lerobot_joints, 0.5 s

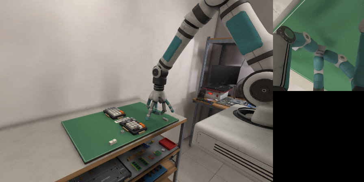R joints -2 26 120 -1 34 4, 509 14 60, 0 -1 -100, 100 -2 0, 15, tips 0 -15 133, 103 -33 137, 9 13 133, -9 13 133, -103 -34 137. Torso joints 698. Base. Camera -27 583 415, 76 -58 -27, -60 -80 4
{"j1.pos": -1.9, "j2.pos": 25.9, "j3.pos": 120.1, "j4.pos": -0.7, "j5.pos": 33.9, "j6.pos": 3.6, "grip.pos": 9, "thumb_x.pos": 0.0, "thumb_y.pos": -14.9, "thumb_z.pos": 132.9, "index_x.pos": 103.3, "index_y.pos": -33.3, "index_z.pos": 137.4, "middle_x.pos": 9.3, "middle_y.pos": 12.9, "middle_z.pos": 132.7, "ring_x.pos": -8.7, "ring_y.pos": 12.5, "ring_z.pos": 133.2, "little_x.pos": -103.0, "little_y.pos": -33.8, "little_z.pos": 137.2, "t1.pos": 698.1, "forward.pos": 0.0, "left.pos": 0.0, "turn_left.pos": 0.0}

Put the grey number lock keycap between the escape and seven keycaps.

{"j1.pos": -17.5, "j2.pos": 32.2, "j3.pos": 109.7, "j4.pos": 0.3, "j5.pos": 38.1, "j6.pos": -21.3, "grip.pos": 0, "thumb_x.pos": 0.0, "thumb_y.pos": -12.4, "thumb_z.pos": 131.2, "index_x.pos": 106.5, "index_y.pos": -34.2, "index_z.pos": 134.6, "middle_x.pos": 8.0, "middle_y.pos": 11.2, "middle_z.pos": 131.9, "ring_x.pos": -7.1, "ring_y.pos": 10.5, "ring_z.pos": 131.5, "little_x.pos": -101.6, "little_y.pos": -33.4, "little_z.pos": 138.3, "t1.pos": 698.2, "forward.pos": 0.0, "left.pos": 0.0, "turn_left.pos": 0.0}
